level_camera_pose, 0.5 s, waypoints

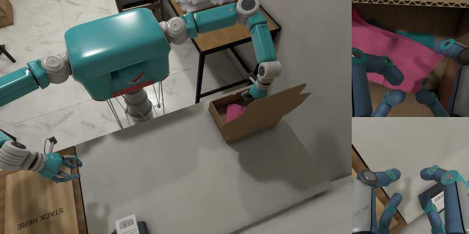R -403 770 201, 46 89 1, 66 -33 -68, 40, tips 0 -27 123, 27 0 124, 0 27 123, -27 0 123. L 344 877 550, -6 99 -12, 37 14 92, 54, tips 0 48 122, 20 0 91, 0 -19 91, -19 0 91. Base. Camera 944, -3 88 48, 100 3 0
R399693300546589501566467432040t500500500i500500500m500500500r500500500 L586719388494599488537514592054t500500500i500500500m500500500r500500500 B500500500

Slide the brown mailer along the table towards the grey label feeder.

R399693300546589501566467432041t500499500 L574705392472595487537523590054
